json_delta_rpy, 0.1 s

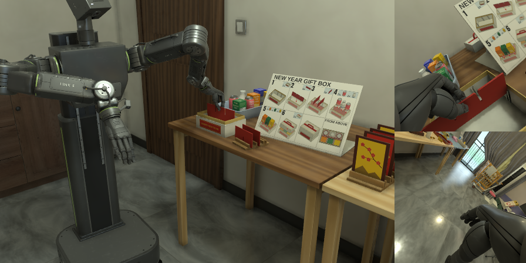R 555 -91 925, 0 0 -100, 100 0 0, 81, tips 13 -10 103, 18 89 104, 3 90 105, -11 90 102, -24 88 86. L 199 565 866, 20 7 -98, 7 -100 -6, 0, tips 13 -34 105, 19 -46 105, 5 -45 105, -8 -35 47, -18 -35 43. Base. Camera 1550 -499 1386, -77 53 -35, 57 82 -2

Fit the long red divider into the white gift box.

{"left": {"position": {"x": -0.2, "y": 0.0, "z": -10.1}}}
